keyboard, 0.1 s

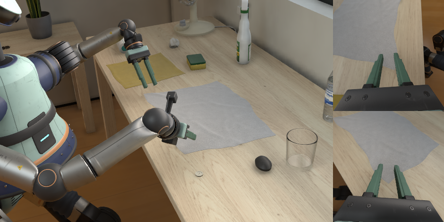R 13 697 1069, 33 65 69, 90 0 -43, 30. L -108 692 1423, 33 74 -58, -87 0 -50, 28. Camera 745, -3 50 87, 100 7 0

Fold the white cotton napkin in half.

R> a1 L> a1 f1
